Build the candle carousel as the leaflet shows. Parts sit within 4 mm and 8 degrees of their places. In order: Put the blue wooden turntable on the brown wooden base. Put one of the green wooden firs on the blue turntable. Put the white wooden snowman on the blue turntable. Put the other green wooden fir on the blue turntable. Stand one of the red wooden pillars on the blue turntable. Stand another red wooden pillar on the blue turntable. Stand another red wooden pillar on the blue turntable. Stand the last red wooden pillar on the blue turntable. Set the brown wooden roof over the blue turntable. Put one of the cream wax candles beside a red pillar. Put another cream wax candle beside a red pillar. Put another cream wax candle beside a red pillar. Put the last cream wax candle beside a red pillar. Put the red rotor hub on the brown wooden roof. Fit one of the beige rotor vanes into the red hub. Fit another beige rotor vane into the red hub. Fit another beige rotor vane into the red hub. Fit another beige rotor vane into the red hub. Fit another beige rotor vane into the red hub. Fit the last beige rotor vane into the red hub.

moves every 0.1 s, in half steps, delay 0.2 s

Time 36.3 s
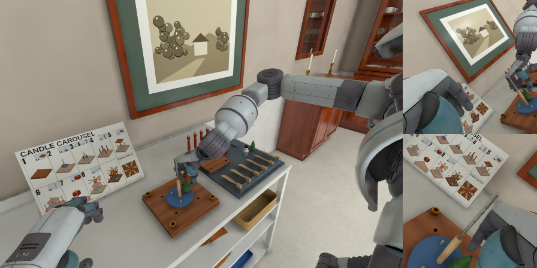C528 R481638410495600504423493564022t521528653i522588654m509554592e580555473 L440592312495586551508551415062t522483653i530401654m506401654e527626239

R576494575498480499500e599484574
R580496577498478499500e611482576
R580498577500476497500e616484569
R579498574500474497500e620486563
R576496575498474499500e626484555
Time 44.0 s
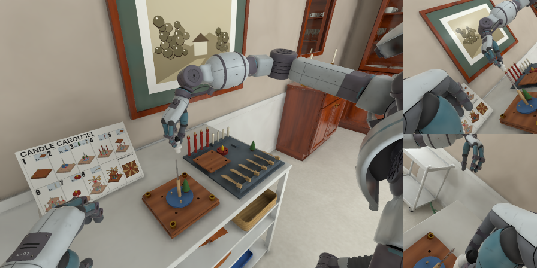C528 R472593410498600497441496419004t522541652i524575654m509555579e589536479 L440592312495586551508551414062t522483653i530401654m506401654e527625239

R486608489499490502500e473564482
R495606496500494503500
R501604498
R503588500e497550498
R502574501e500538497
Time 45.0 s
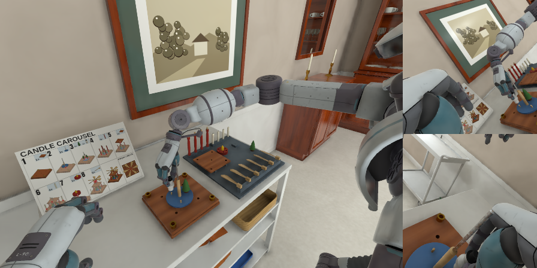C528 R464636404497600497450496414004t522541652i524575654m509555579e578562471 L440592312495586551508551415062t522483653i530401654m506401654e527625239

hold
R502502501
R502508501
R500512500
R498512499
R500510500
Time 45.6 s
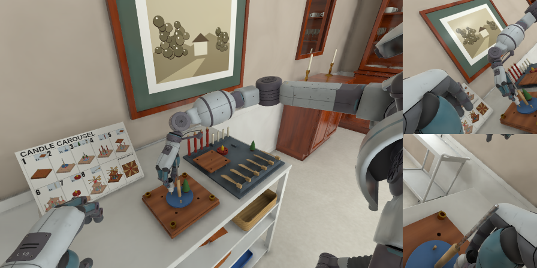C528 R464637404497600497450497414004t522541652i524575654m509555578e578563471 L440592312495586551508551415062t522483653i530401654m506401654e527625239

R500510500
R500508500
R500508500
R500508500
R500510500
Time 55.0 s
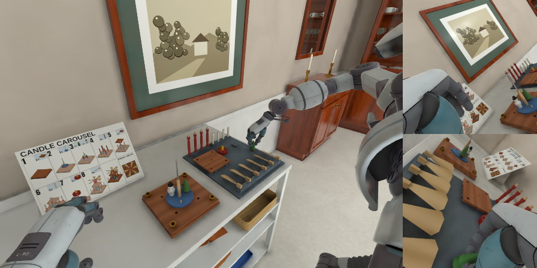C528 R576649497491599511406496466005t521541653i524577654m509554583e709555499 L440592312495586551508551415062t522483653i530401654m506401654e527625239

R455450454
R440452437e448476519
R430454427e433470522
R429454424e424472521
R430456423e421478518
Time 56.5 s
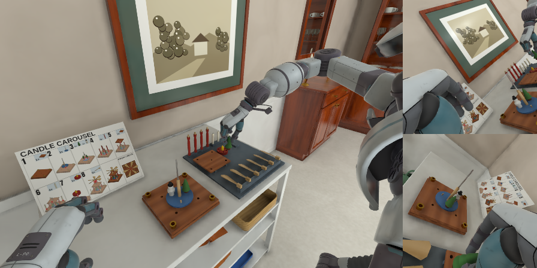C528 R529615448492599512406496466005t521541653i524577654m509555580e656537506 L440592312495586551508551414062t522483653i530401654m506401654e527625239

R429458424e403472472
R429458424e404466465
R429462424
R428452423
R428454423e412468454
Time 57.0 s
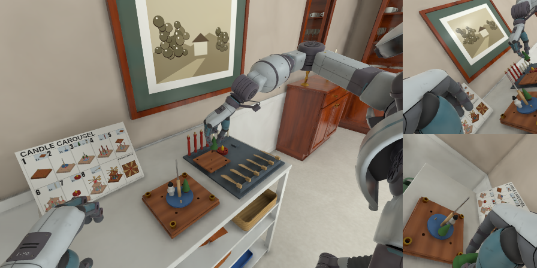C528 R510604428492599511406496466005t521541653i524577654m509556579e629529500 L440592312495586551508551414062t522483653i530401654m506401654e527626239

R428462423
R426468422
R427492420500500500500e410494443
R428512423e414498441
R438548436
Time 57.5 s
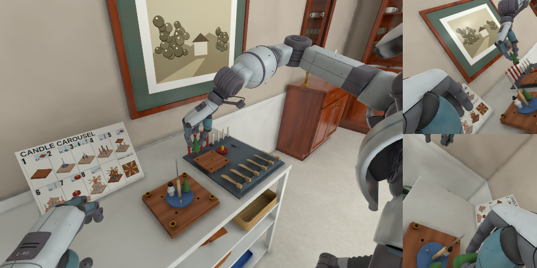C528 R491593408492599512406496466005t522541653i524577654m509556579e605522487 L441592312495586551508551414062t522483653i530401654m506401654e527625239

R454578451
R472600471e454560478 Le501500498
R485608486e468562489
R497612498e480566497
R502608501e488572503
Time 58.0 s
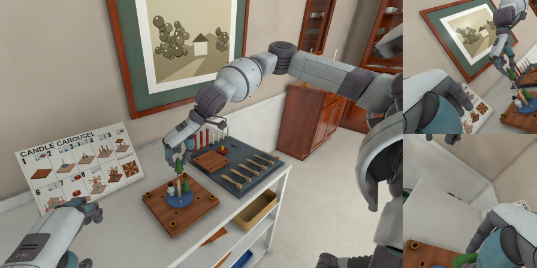C528 R476607393492599512406497466005t522541653i524577654m509556579e586529475 L440592311495586551508551414062t522483653i530401654m506401654e527625239

R502594501e488560499
R502578501
R500554500
R503540500
R502518501
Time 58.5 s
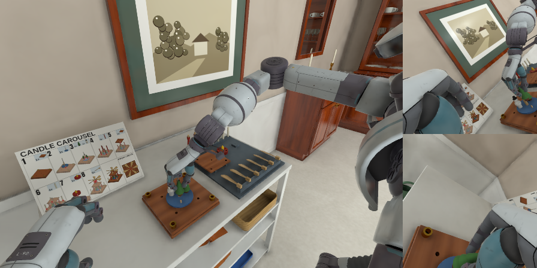C528 R476632392492599512406496466005t522541653i524577654m509556579e582545474 L440592312495586551508551415062t522483653i530401654m506401654e527625239

hold
R500500500
hold
R500502500
R502504501
R502508501499500502500
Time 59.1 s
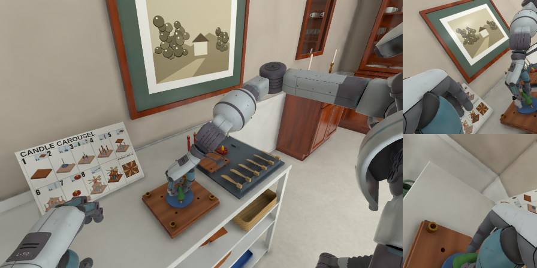C528 R476637392491599512406496466005t522541653i524577654m509556579e581549474 L440592312495586551508551415062t522483653i530401654m506401654e527625239

R502510501
R500510503499500502500
R500508500
R500508500
R500510500
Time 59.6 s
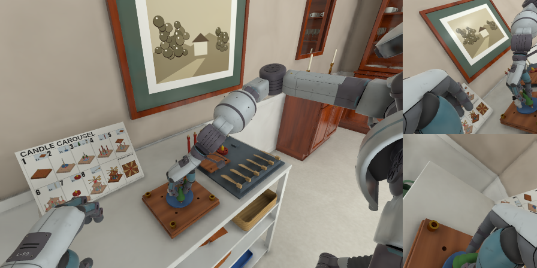C528 R476639393491599511406495466005t522541653i524577654m509556579e582551475 L440592312495586551508551415062t522483653i530401654m506401654e527625239

R500510500
R500510500
R500508500
hold
hold
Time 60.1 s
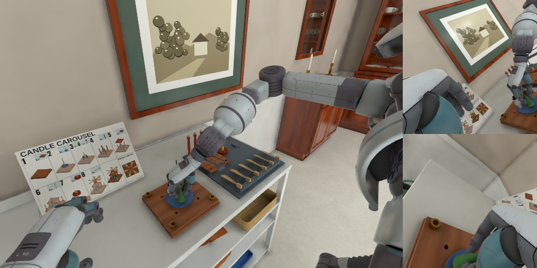C528 R476642393490599511406495466005t522541653i524577654m509556579e582553475 L440592312495586551508551415062t522483653i530401654m506401654e527625239

hold
Rt502507498i501494498
Rt500501500i500499500
Rt500499500i500501500
hold
Rt500499500i500501500
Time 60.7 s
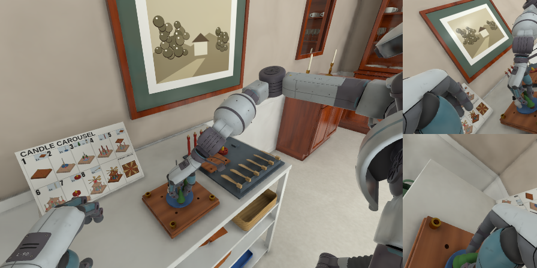C528 R476642393490599511406495466006t522541653i524578654m509556579e582554475 L440592312495586551508551415062t522483653i530401654m506401654e527625239

Rt500499500
Rt500496500i499504500
Rt500489500i499509500m500499506
Rt500489500i499509500m500500507
Rt500493500i499505500m500500507
Ri500501500m499500507
Ri500499500m499499506
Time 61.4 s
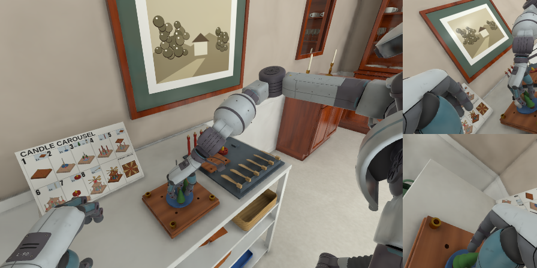C528 R476642393490599511406495466020t521531653i523587655m509555583e582554475 L440592312495586551508551415062t522483653i530401654m506401654e527625239

R500496500m500500503
R500484500m500500502e498482499
R500466500m500500502e500470500
R500446497e503458500
R498426499t500502500i500498500m500499502e508452503
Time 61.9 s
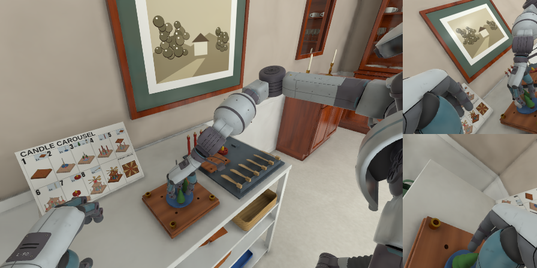C528 R476641393490599511406495466023t521528653i523588655m509555590e582552475 L440592312495586551508551415062t522483653i530401654m506401654e527625239

R500408500t500503500i500497500m500499500e510438503
R502398501t500500501i500499500m500500501e513432502
R499384504500504500500t500501500i500499500e516424499
R502390514498508499500e522432504
R502394531497512498500e528438509
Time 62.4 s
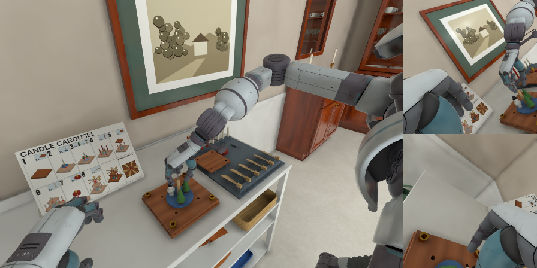C528 R476621393490599511406494466019t521530653i523586655m508554592e584538476 L440592312495586551508551415062t522483653i530401654m506401654e527625239

R502410554497514498500e537452518 Le502498501
R501428578497514498500e547466528
R504462598495516496500e552488537
R503486610496516499500e554504541
R503504612496518499500e553510540
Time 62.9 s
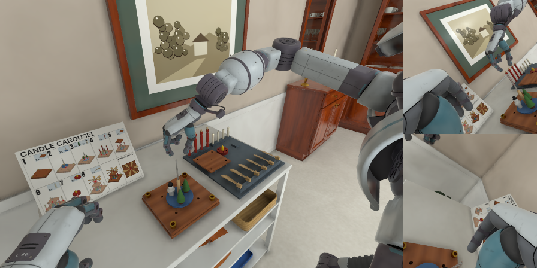C528 R477595403492599509403495476019t522531653i523585655m508554593e593524479 L440592311495586551508551415062t522483653i530401654m506401654e527625239

R504528611497518498500e544522535
R503530610496518499500e542526534
R504536608496518499500e540530533
R504534611497518500500e541524528
R506534609497518500500e535522524
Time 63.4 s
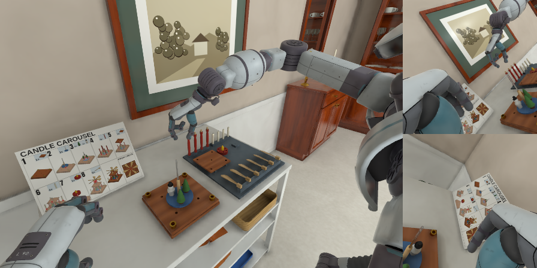C528 R478597432495600506400495491019t522531653i523585655m508554593e606528489 L440592312495586551508551415062t522483653i530401654m506401654e527625239

R504530608497518500500
R505536606496516499500
R504534608497514500500e528530519
R504534605497514500500e526520515
R505536596497512500500
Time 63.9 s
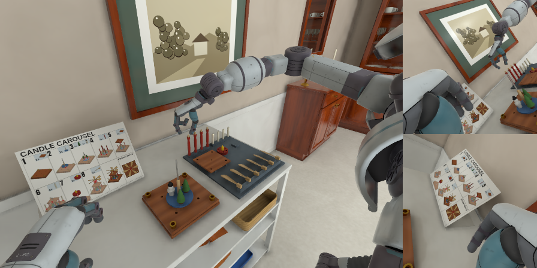C528 R480606460496600503400495507019t522531653i523585655m508554593e615535496 L440592312495586551508551415062t522483653i530401654m506401654e527626239

R503534580499510502500
R503530560500508500500
R501528536
R500522517
hold
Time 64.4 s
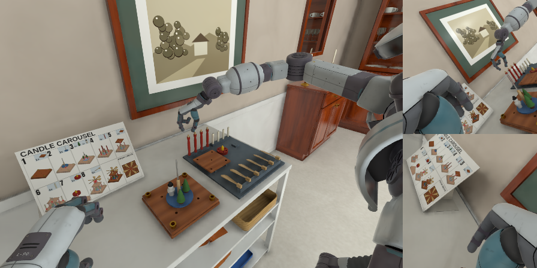C528 R481615483496600501402496517019t522531653i523585655m508554593e620542499 L440592312495586551508551415062t522483653i530401654m506401654e527625239

hold
hold
hold
R500510497
R500522497
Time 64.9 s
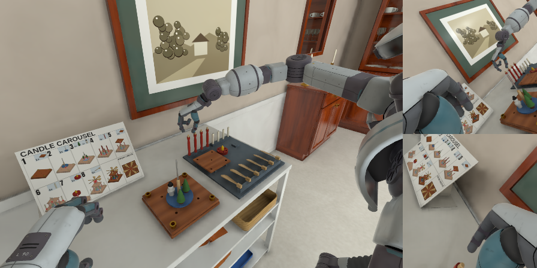C528 R481618485496600501402496518019t522531653i523585655m508554593e620544499 L440592312495586551508551415062t522483653i530401654m506401654e527625239

R501536498499500502500e497514500
R500540500e496512499
R500536500
R500528500
hold
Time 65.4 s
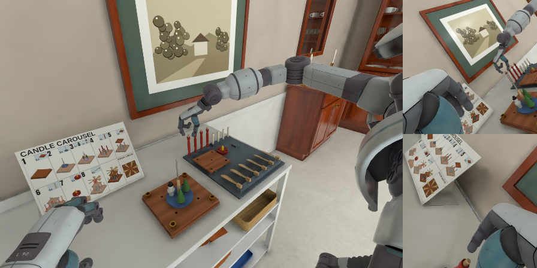C528 R481624485495600501402495518019t522531653i523585655m508554593e620546499 L440592312495586551508551415062t522483653i530401654m506401654e527625239

R500504500
hold
Rt500503500i500497500
Rt500506500i501493500
Rt500509500i501490500
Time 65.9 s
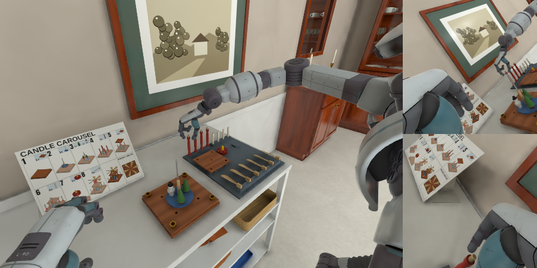C528 R481628485495600501402495518019t522531653i523585655m508554593e620548499 L440592312495586551508551415062t522483653i530401654m506401654e527625239

Rt500511500i501489500
Rt500501499i500498499m500500499
Rt500506498i501493498m500500497
Rt501511497i502488496m500499496
Rt501514496i502486496m500500496
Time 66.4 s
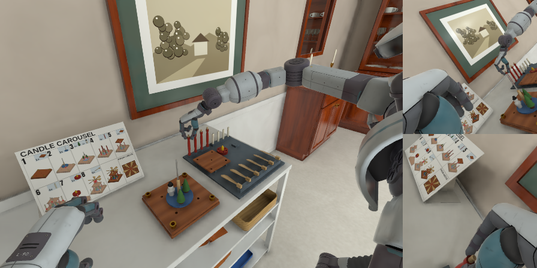C528 R481628485495600501402495518006t522539653i524576655m508555593e620548499 L440592312495586551508551415062t522483653i530401654m506401654e527625239

Ri502488496m500500496
Rt502514496i502488496m500500496
Rm500500496
Rm500500496
hold
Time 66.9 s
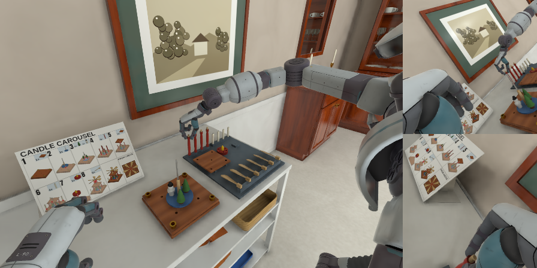C528 R481628485495600501402495518002t521541652i524574654m509554586e620548499 L440592312495586551508551415062t522483653i530401654m506401654e527625239

R500494500m500500496
R500482500
R496472492m500500496
R494468475
R486472452
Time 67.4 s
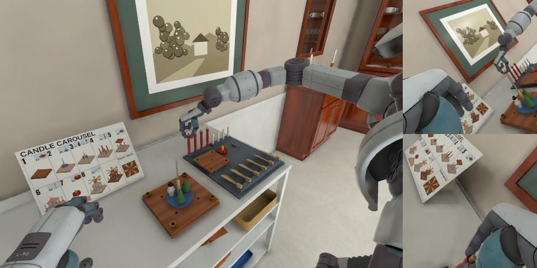C528 R481625485495600501402495518002t521541652i524574654m509555581e620547499 L440592312495586551508551415062t522483653i530401654m506401654e527625239

R477480428e469480484
R470488413e454484478
R468490403e449486474
R467492400e444492471
R467492400e444490468
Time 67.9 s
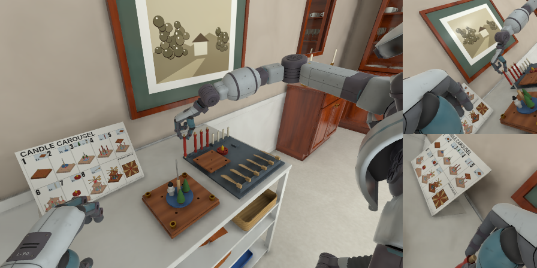C528 R475620469495600501402495518002t521541652i524574654m509555579e614543496 L440592312495586551508551414062t522483653i530401654m506401654e527625239

R468496399e445492466
R470496400e440498463
R468496399t504513496m500501500e438498459
R467496400e440498457
R467494400e440492453
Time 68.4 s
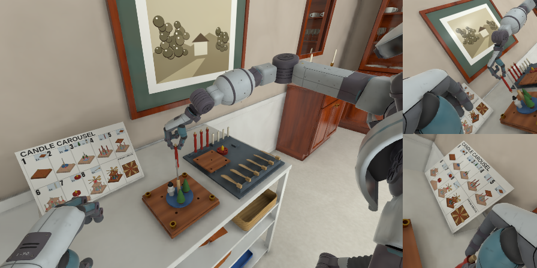C528 R467618442495600501402495518002t521541652i524574654m509555579e599541488 L440592312495586551508551414062t522483653i530401654m506401654e527625239

R467496400
R468494403
R472506407e442504447
R474504418500500500500e450500450
R477506430e458502456
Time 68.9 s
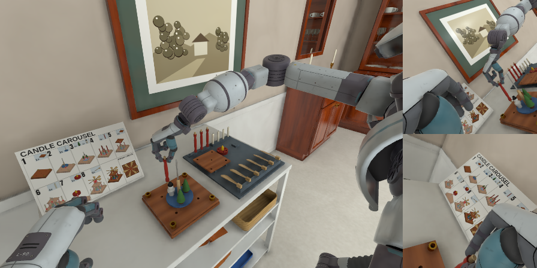C528 R458618416495600501402495518003t522541652i524574654m509556579e583541475 L440592312495586551508551414062t522483653i530401654m506401654e527625239

R486512452
R492520477
R498518496
R502510501
hold
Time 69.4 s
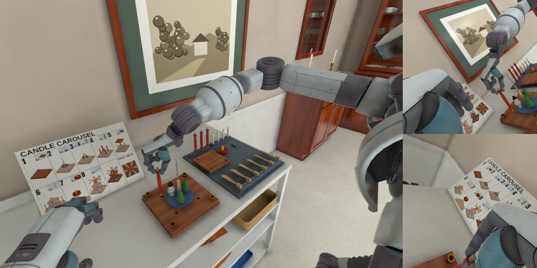C528 R454621403495600501402495518003t522541652i524574654m509556579e574542466 L440592311495586551508551415062t522483653i530401654m506401654e527625239

hold
hold
R498502499
R498506499501500498500
R498508499
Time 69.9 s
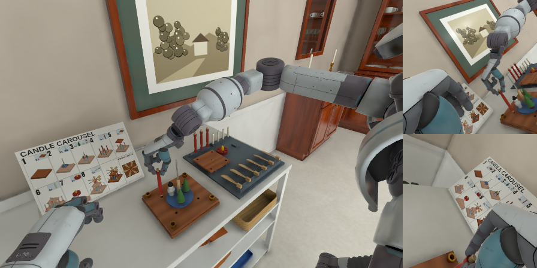C528 R454621403495600501402495518003t522541652i524574654m509556579e574543466 L440592312495586551508551415062t522483653i530401654m506401654e527625239

R498510499
R500510500
R500510500
R502510501
R500510500
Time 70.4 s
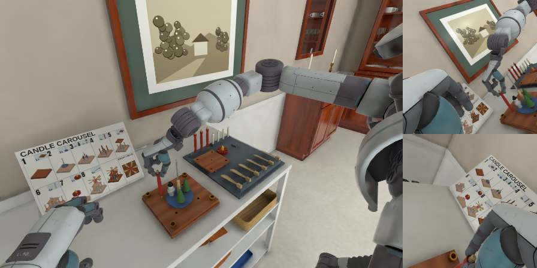C528 R454624403496600501402496518003t522541652i524574654m509556579e573544465 L440592312495586551508551415062t522483653i530401654m506401654e527625239

R500510500
R501510498
R501508498
hold
hold
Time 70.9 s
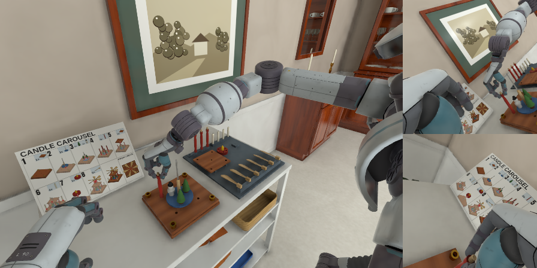C528 R454626403496600501402496518003t522541652i524574654m509556579e573546465 L440592312495586551508551415062t522483653i530401654m506401654e527625239

Rt501507498i501494498
Rt500501500i500499500
Rt500499500i500501500
hold
Rt500499500i500501500
hold
Rt500495500i499505500m500500501
Rt500491500i498509500m500501504
Rt500492500m500500506
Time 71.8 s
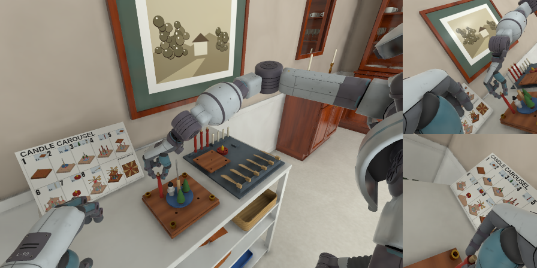C528 R454626403496600501402496518006t522539653i524576655m509556579e573546465 L440592312495586551508551415062t522483653i530401654m506401654e527625239

Ri499505500m500499510
hold
Rm500501504
R499494502m500500503
R500482503e501480498
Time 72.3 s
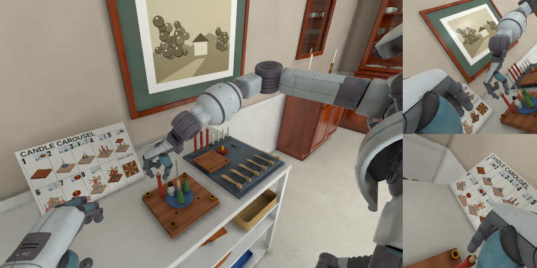C528 R454626403496600501402496518019t521531653i523585655m509555589e573546465 L440592312495586551508551415062t522483653i530401654m506401654e527625239

R506472515m500500502e512478511
R517472538m500500502e525480526
R526482565e542488544
R531478586e555484554
R540490597e564492561
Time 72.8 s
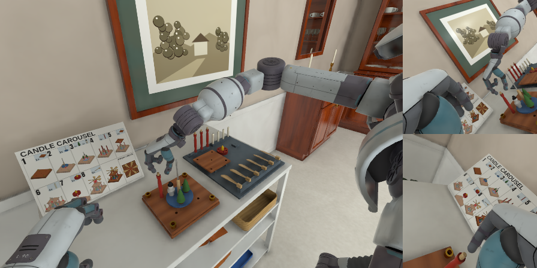C528 R456622408496600502402496518019t521531653i523585655m509555592e575543468 L440592311495586551508551415062t522483653i530401654m506401654e527626239

R540490603e567496560
R540490603e570496557
R540490603e570494553
R542492604500500500500e573492550
R541490606e571496546
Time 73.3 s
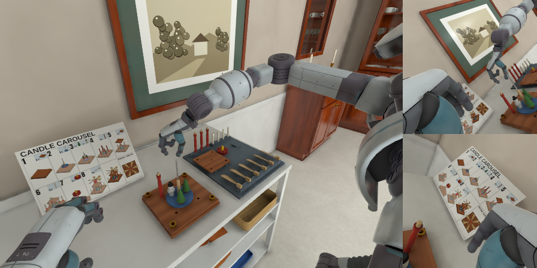C528 R466618434496600501402495518019t521531653i523585655m509555593e592541482 L440592312495586551508551415062t522483653i530401654m506401654e527626239

R541492606e567500540
R540492603e565502536
R540492603e569498534
R541494606500500500500e564502531
R540494603e564504528
